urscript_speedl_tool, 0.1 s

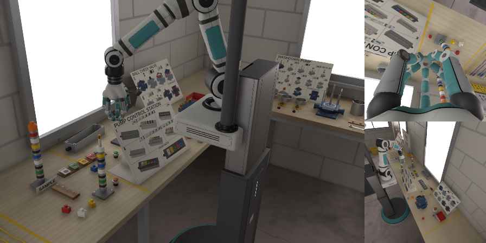R -247 632 1339, 1 100 1, -91 1 -41, 24, tips 0 -20 146, 20 -6 146, 12 17 146, -11 16 146, -18 -6 146. Base. Camera 1744, 2 43 90, 100 -4 0

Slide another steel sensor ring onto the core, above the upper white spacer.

speedl(in_tool([0.124, 0.203, -0.015, 0.00, 0.05, -0.23]), a=5)
rq_move(239)
set_thumb([0.000, 0.000, 0.000])
set_index([-0.003, -0.001, -0.009])
set_middle([-0.001, -0.001, -0.010])
set_ring([-0.012, 0.010, 0.010])
set_little([-0.003, -0.009, 0.012])
set_base([0.000, 0.000, 0.00])
